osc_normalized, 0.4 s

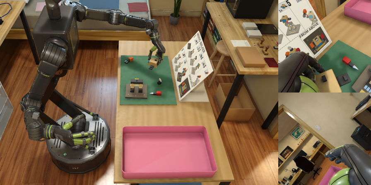R 219 -539 1097, 87 49 4, 49 -87 10, 96, tips 15 -12 123, 21 106 124, 4 106 125, -13 107 122, -28 104 102. L 568 60 975, -33 -28 -90, -87 47 17, 33, tips 13 -14 124, 14 -78 125, 6 -45 63, -10 -43 56, -22 -42 51. Base. Camera 383 -1183 1963, 6 69 -72, 100 -4 4

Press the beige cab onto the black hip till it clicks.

[0.001, -0.002, -0.001, 0.000, 0.000, 0.000, -1.00, 0.000, 0.000, 0.000, 0.000, 0.000, 0.000, 0.000, 0.000, 0.000, 0.000, 0.000, 0.000, 0.000, 0.000, 0.000, -0.135, -0.157, 0.002, 0.000, 0.001, -0.445, 0.63, 0.000, 0.000, 0.000, 0.000, 0.000, 0.000, 0.000, 0.000, 0.000, 0.000, 0.000, 0.000, 0.000, 0.000, 0.000, 0.000, 0.000, 0.000]
